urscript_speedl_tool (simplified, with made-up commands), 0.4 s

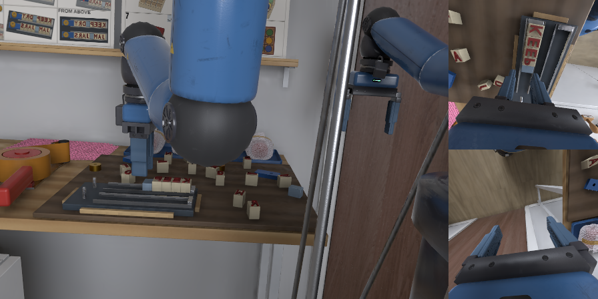R 336 151 852, 0 100 0, -100 0 6, 94. L -143 220 684, 0 100 1, -4 1 -100, 33. Base. Camera 288, 1 25 97, 100 -6 0

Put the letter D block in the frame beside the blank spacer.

right: speedl(in_tool([0.000, 0.000, 0.000, 0.00, 0.00, 0.00]), a=5)
right: rq_move(0)
left: speedl(in_tool([-0.112, -0.117, -0.002, -0.01, 0.01, 0.55]), a=5)
left: rq_move(166)
set_base([0.000, 0.000, 0.000])
